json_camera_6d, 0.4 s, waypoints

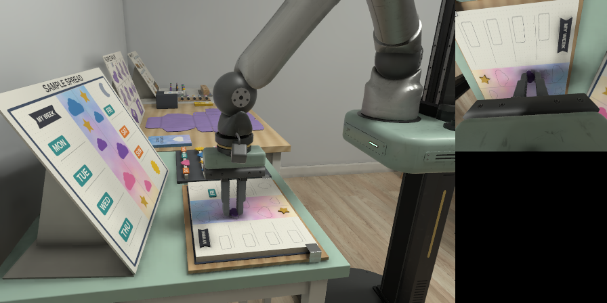R 10 110 647, -1 94 33, -99 4 -16, 16. Base. Camera 356, 1 -94 -33
{"arm": {"position": [0.010, 0.110, 0.647], "rotation": [0.161, 0.327, -0.931, -0.987, 0.044, -0.156], "gripper": 0.016}, "base": [0.000, 0.000, 0.000]}

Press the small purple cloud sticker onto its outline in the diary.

{"arm": {"position": [0.010, 0.114, 0.649], "rotation": [0.162, 0.327, -0.931, -0.987, 0.044, -0.156], "gripper": 0.031}, "base": [0.000, 0.000, 0.000]}
